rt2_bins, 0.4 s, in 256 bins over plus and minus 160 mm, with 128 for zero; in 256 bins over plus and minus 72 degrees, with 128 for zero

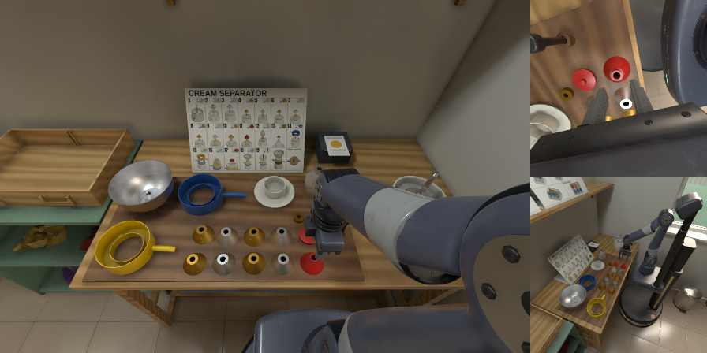R 292 23 122, 0 0 -100, -100 -2 0, 38. Base. Head 0 48. Camera 19 154 680, 67 0 -74, 0 -100 0

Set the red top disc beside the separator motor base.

0 128 129 110 128 128 128 168 128 128 128 128 128
